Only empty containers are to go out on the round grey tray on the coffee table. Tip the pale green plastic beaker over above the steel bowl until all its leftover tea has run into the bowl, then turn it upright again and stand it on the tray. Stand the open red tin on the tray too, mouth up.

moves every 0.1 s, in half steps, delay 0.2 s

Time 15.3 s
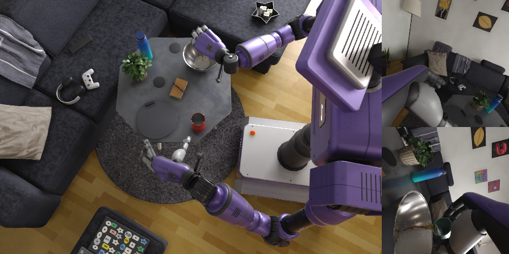C571 R501903527501565576414462533060t526538718i537624720m507625719r479618713l452622691e636865521 L457844349492558581599498511168t526518716i537318718m507317719r478316713l451319680e586874250

R498502493528498489500
R498502493530498488500
R500502494530500488500e459504479
R499502496528500489500
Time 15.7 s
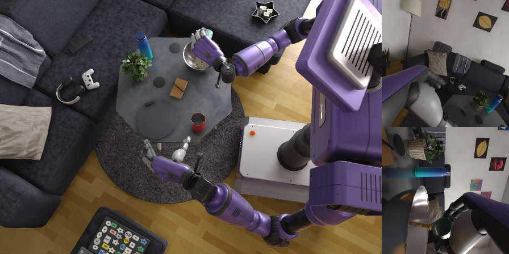C571 R501903526506545589410463525060t526538718i537624720m507625719r479618713l452622691e630867516 L457844349492558581599498511168t526518716i537318718m507317719r478316713l451319680e586874250

R499502497519500490500
R501500498509500493500
hold
R503498499498498499500
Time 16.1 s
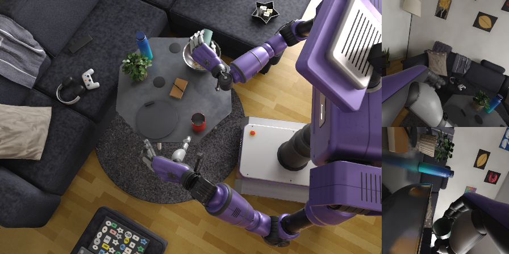C571 R500903526509528595408466519060t526538718i537624720m507625719r479618713l452622691e626868514 L457844349492558581599498511168t526518716i537318718m507317719r478316713l451319680e586874250

R502498501
hold
R500500500500500500500
hold
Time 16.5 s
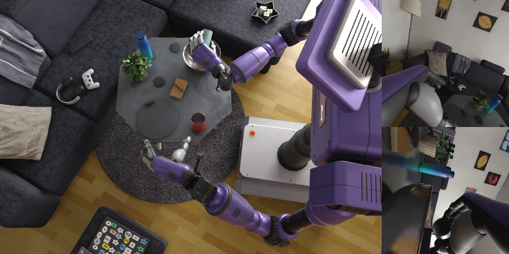C571 R500903526509529595408466518060t526538718i537624720m507625719r479618713l452622691e626867514 L457844349492558581599498511168t526518716i537318718m507317719r478316713l451319680e586874250

R502498501502502501500
hold
hold
hold
